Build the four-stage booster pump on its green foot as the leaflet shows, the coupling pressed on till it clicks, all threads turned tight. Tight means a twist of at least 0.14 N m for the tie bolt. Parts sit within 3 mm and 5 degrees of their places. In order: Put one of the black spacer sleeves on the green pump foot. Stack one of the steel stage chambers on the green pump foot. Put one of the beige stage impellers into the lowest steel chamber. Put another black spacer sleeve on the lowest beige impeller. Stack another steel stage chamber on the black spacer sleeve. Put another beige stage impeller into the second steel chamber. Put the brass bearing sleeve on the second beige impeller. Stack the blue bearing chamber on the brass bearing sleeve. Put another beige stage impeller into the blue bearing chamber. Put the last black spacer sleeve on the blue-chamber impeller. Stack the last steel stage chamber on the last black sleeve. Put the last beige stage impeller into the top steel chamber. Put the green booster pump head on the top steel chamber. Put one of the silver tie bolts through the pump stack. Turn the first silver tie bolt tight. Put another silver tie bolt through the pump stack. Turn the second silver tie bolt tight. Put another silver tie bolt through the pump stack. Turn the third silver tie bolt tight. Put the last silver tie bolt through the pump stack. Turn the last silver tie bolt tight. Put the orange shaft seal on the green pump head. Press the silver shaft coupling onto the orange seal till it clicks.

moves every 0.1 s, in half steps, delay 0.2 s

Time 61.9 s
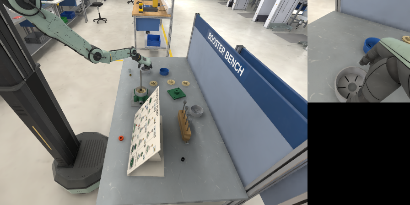C543 R492689575496591542600500508072t519493649i520614651m508552589r487549579e411614480

R498520499t500505500i500502499
R500510500i500502499
Rt500504500i500507498
Rt500504500
Rt500504500
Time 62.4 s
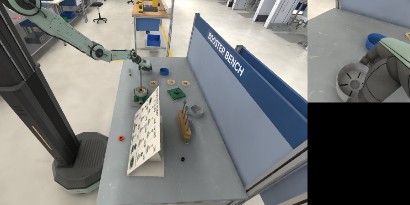C543 R493694575497591542600500508067t519497649i520613652m508552589r487549579e414610484

Rt500504500
R500500500t500504500
Rt500504500
Rt500500499
Rt500508500i500495501m500500499r500500499
Rt501518501i501484503m500500496r500500496
Rt501526500i501476503
R500496500t501527499i500480502m501500496r500500496
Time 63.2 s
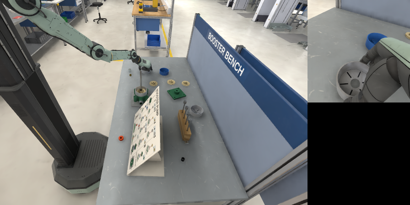C543 R492694575497591542600500508061t519504648i520615651m508552589r487549579e414610484

R499476497t501529499m501500496r500500497
R499450491t502528499r500500497
R499438477m500500496r500500497
R497442459m500500496r500501497
R496448450
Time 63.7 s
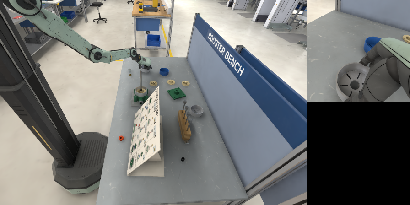C543 R492687574497591542600500508060t518503649i519610652m508552583r487549573e411614480

R496448442t503528499m500500496r500501497
R496448431
R495444422
R495438416500500500500m500502498r500501498
R493436413
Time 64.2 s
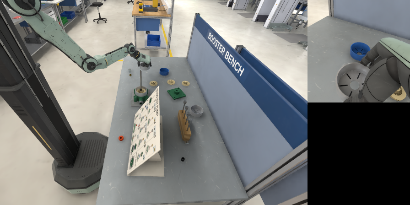C543 R491673558497591542600500508060t519503649i519610652m508553577r487550569e404624467

R494436411
R493438413
R495438414
R496438412
R494436411
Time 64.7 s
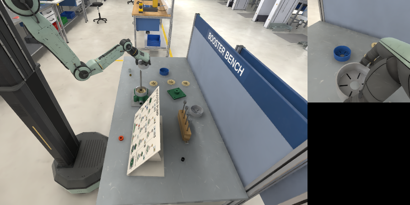C543 R489656534497591542600500507061t519503649i519610652m508554575r487551567e397630453

R493436413499502502500
R493436413
R496436412
R496436412
R497440410
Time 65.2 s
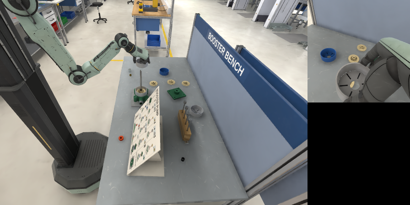C543 R488639510497590543600500506061t519503649i519610652m508554575r487551567e394632445

R498446406
R502456406
R505470405500498500500
R505490423
R503510453
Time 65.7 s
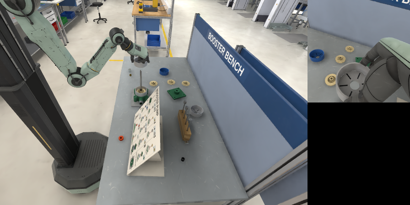C543 R487625485497590543600500507061t519503649i519610652m508554575r487551567e396632439

R501516477
hold
hold
hold
hold
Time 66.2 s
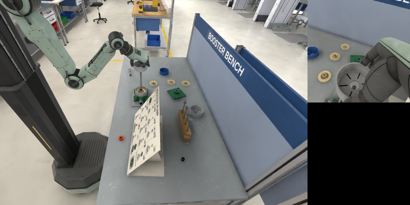C543 R488627476497590543600500508061t519503649i519610652m508555575r487551567e395633435

hold
R500504500
R502512501
R503518499
R501522498
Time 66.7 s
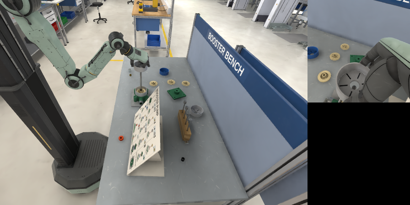C543 R488628476497591542600500507061t519503649i519610652m508554575r487551567e395633435

R500528500
R500536500
R498550499
R498562499
R498568499
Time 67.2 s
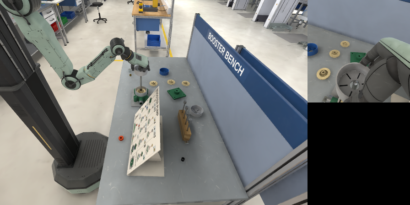C543 R489635476497591542600500508061t519503649i519610652m508555575r487551567e391634435

R500568500
R500568500
R498570499
R498570499
R499566497
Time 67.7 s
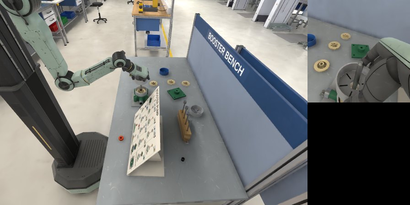C543 R489656476496591542600500508061t519503649i519610652m508555575r487551567e382635433

R501554498
R500542500
R498530499
R498518499
R500506500t501529499i501485502r500501500
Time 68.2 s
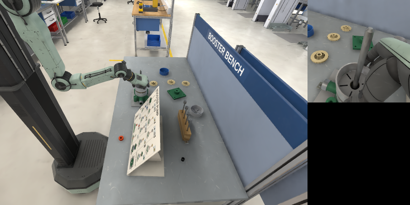C543 R489672476497590542600500508061t519503649i519610652m508555575r487551567e377636433

R500500500
hold
Rt503530498
R500500500t501523499i500488501
Rt502521500i500492501m500499501
Rt501510502i500501500m500499504r500499502
Rt501495501i500508498m500498509r500498506
Rt501486499i500512497m500499508r500499508
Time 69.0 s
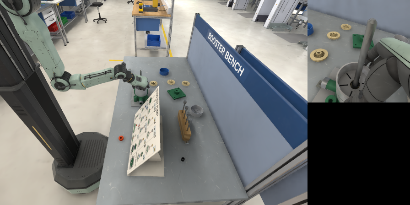C543 R488673476497590542600500507060t518503649i520611652m508554575r487552567e376636432

Ri500512496m499500507r500500508
Rt500488498m499500507r500499506
Rr500498505
Rm500500503
R500496500
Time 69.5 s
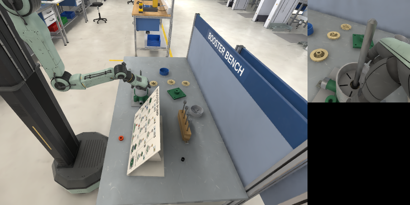C543 R488673476497591542600500507078t519489648i520621650m508553587r487550577e376636432

R500482500
R501464498t500503501i499500500
R499438496t500507501i500496500
R500414494t500510501i500493500
R501402492t500511501i500491500
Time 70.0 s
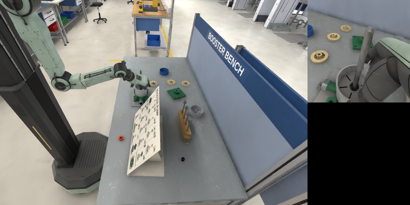C543 R488669476497591542600500507080t519487647i520620650m508552590r487548580e377636433

R501400490t500510500i500491500
R501402490t500511500i500490500
R503402491t500511500i500490496
R509404480499498502500t500510496i500490491
R517410463499496502500t501510489i501491486
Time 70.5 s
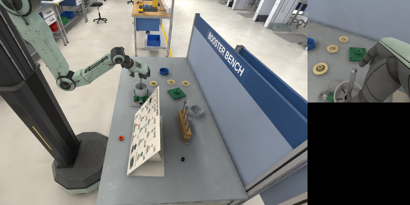C543 R489644473498591542600499507057t519503649i519606650m508552590r487548580e385635433

R526424448499494502500t501510484i502491484
R535436434498494499500t501506487i502491489
R538448424t502506490i502491495
R538458420498502499500t502506495i501497499
R535474415497510501500t501505497i501497500
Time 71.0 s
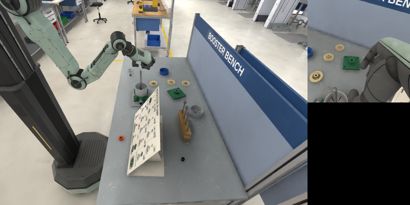C543 R494621462496591541599499510032t521520634i522589632m508552590r487548580e404630431

R532492412497520501500
R524512415498528499500
R518524422496532499500t500501500
R514532427496534499500i500499500
R515534431496536499500t500504499i500496499m500500499r500500499
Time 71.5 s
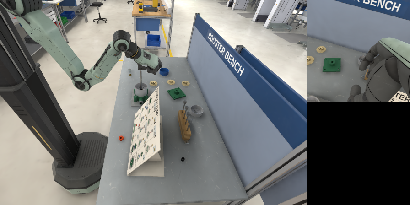C543 R504616439501591541600500497023t522526629i523584631m508552590r487548580e413626424

R514536433496536499500t500501500i499500500m501500500r500500499
R514536435496534499500t500502499i500499499m501500500
R511532442496530499500t500501500i500502500m500500501r500500501
R507526454497524501500r500500501
R504514476498514499500
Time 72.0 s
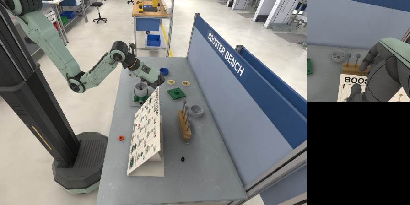C543 R509625419514592536594499466020t522528629i523582630m508552589r487548579e407629422

R502504494
hold
hold
hold
B501500504
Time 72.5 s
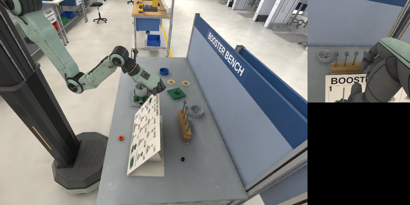C543 R511629413518593533589498455019t522529629i523583630m508552590r487548580e405629422

B503500511
B505500520
B507500529
R501500503 B509500536
R501500503 B511500542
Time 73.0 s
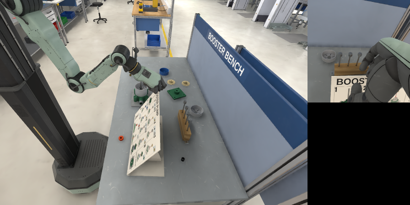C543 R512629418517592534591498458019t522529629i523583630m508552590r487548580e406630424

R501500503 B512501548
B513501554
B515501558
R499500502 B516501561
B516501563
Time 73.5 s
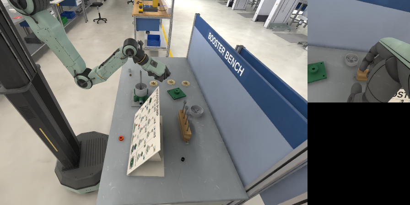C543 R518629446511593536597498474019t522529629i523583630m508552590r487548580e412630434

B516501565
B517501566
B517501566
B516501564
B515501562
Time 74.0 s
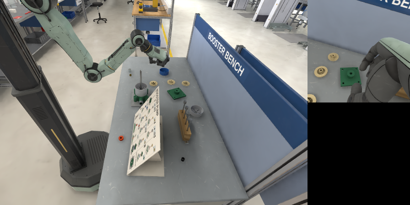C543 R518629488502593538600498498019t522529629i523583630m508552590r487548580e418630451

B515501558
B514501553
B512501548
B511501542
B509501535
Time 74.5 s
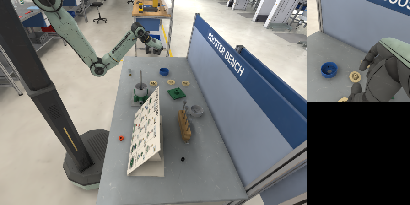C543 R508629527494593537598498521019t522529629i523583630m508552590r487548580e420630468

B507500528
B505500520
R501498496500500500500 B503500512
B501500505
hold
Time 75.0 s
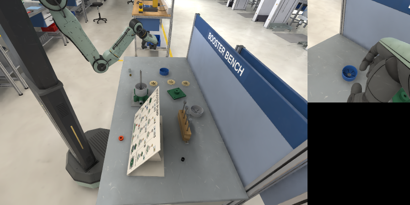C543 R499629546489593536594498533019t522529629i523583630m508552590r487548580e419630476

hold
R520520492500506500500
R540544482498514499500
R557562475498518499500
R567570470499520497500
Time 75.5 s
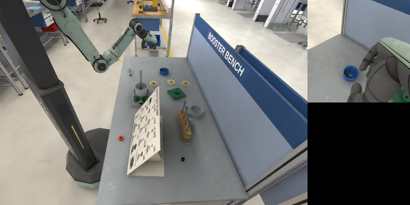C543 R501630547489593536595498532019t522529629i523583630m508552590r487548580e420630477

R570574467499522497500
R570574469499524497500
R570574469497524497500
R570576469497524497500
R572574469497524497500
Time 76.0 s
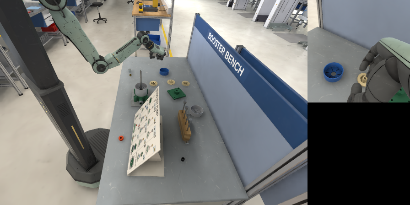C543 R519649539496593536599498514019t522529629i523583630m508552590r487548580e420630474

R572574469499524497500
R572574469499524497500
R570574469497524497500
R561576476497520497500
R551578486497516497500
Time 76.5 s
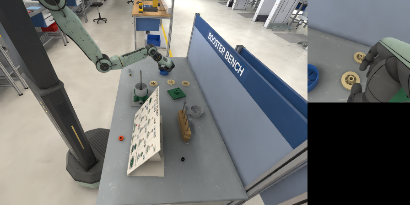C543 R539670531504594534600498493019t522529629i523583630m508552590r487548580e427627475

R531568496499512497500
R514554503
R503530505
hold
hold
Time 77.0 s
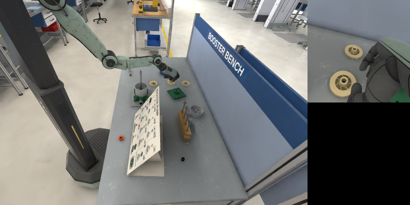C543 R550689528509594532598497480019t522529629i523583630m508552590r487548580e436622479

hold
R509522518
R514542534
R514548534
R509544522t500502500i500499500
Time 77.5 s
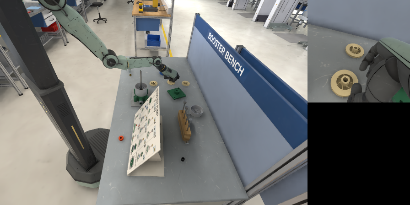C543 R551692530510594532598497480019t522529629i523583630m508552590r487548580e438621480

R503528509t500505500i500495500
R499510502
R498502499i501495500
Ri501495500
Rt500501500i501495500
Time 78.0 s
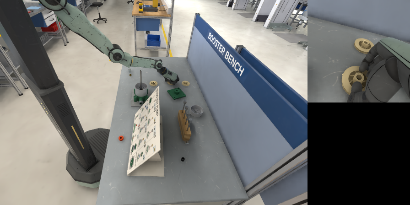C543 R553701535510594532598497480014t522533629i523580630m508552590r487548580e446614485

Rt500502500i500495500
Rt500503500i500495500
Rt500504500i500501500
Rt500499500i500499500
Rt500502499i501496498m500500498r500500499
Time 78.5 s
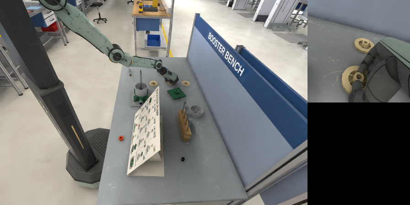C543 R553701535510594532598497480008t523536628i524573631m508552590r487548580e446614485

R500496500t500505497i501491496m500499496r500500496
R498474499t501509496i502490495
R495448496500498500500m500500496r500500496
R485438489500492500500t501510497i502491496m500500496r500500497
R474442483500488500500m500500496r500500497
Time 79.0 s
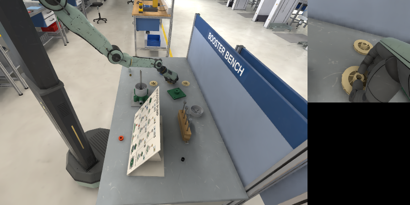C543 R553697535510594532598497480006t522537628i524572630m508552586r487548576e444616485

R469446479500486500500i501490496m500500496r500500497
R465444473500484500500m500500496r500501497
R458440469499482502500
R451436464499480502500m500500496r500501497
R444430458500478500500
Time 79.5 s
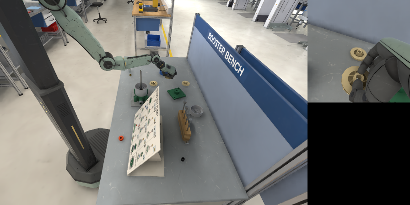C543 R544681529506594532600496492005t522537629i524572631m508552580r487549572e432625477

R439426454502476501500m500501498r500501497
R437428449501478503500
R438432445499482502500m500502499r500502498
R437436443499484502500
R436440440499486502500
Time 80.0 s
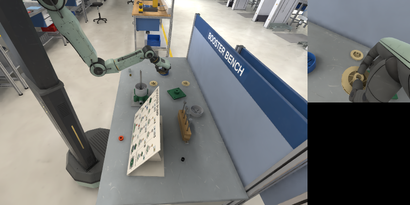C543 R528662516500595533599496512006t522537629i524572631m508553577r487550568e419631468

R435442436501488503500
R434444433501488503500
R434446433499490502500
R436448434499492502500
R436448434499492504500
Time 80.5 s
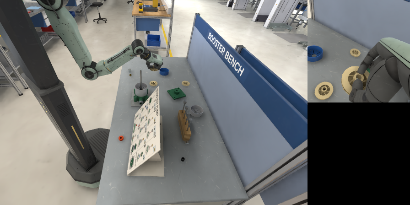C543 R510645499497594533597495523006t522537629i524572631m508554576r487552567e409634461

R436450432499490504500
R434458431499490502500
R442474440499492502500
R462498462
R479514480
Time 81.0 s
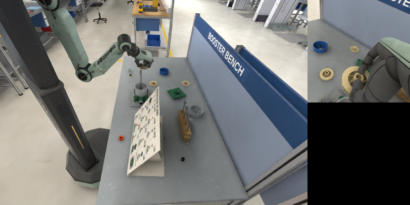C543 R492632481495595532595495531006t522537629i524572631m508554576r487552567e402635457

R494512492t501509496i502491495
Rt501505498i501494497
R503500499499500502500t501504499i501496498
hold
hold
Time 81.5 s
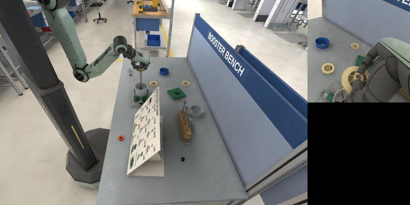C543 R488634477493595532595496532007t523537629i524572631m508554576r487552567e399635457

R500508500502500501500t500504498
R502516501504500501500
R503522499504500501500
R501526498
R500528500
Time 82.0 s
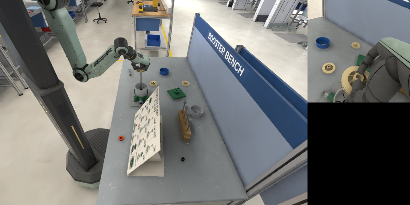C543 R489636477492594533595497532007t522537629i524572631m508554576r487552567e398635457

R500530500
R501542503t500505499i500494498
R501556504t500506499i501492498
R501574504t499507499i501491498
R503596505t499508499i501490498
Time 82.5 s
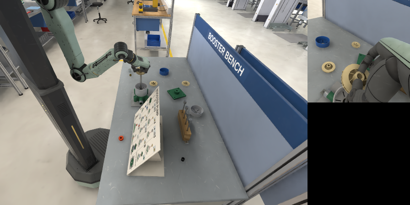C543 R488640476494594534595495532007t524538627i524573629m508554576r487552567e395635458

R511506504499500502500t498509499i501489499
R513504504
hold
hold
hold
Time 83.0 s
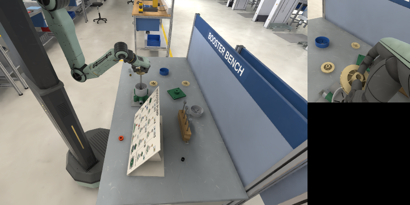C543 R489640476494594534594494533007t525536628i525570630m508554576r487552567e395636457

hold
R508510503
R506508502
hold
R504506501
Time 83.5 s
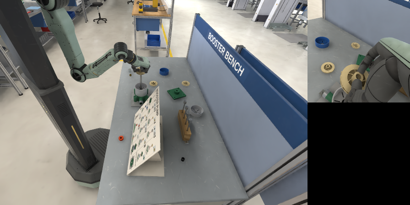C543 R489640476494594534594494532007t525537628i525571630m508554576r487552567e395636458

R502504501
hold
R500502500
R499500502
R499500502
R499498502
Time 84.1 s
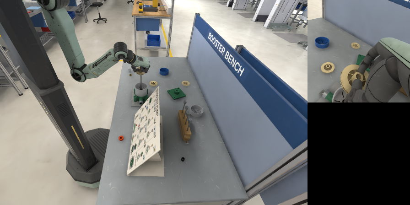C543 R489640476494594534595494532007t524537628i524571631m508554576r487552567e395636458

R501498504t500508497i501492496
R501498504t500505498i501495497
R501498504
Ri501494497
Rt500507497i501493496
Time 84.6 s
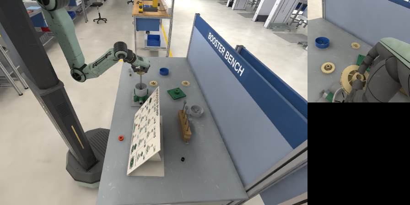C543 R489639476494594534595494532007t523537628i524571631m508554576r487552567e395636458

Rt501508497i501492496
Rt501509496i502491495
Rt501510496i502490495
R502500507
R501500509
Rt502510496
hold
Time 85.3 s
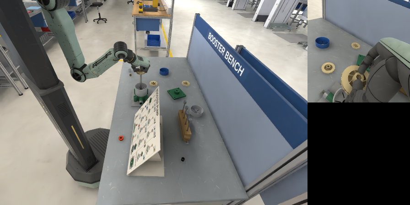C543 R489639476494594534595494532007t522537628i524571631m508554576r487552567e395636458

R502500507
hold
hold
R502504507
R502508507
R502512507
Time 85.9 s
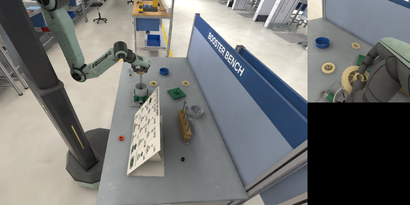C543 R489639477494594534595494532007t522537628i524571631m508554576r487552567e394636458

R504514508
R504514508500500500500
hold
hold
R502506507
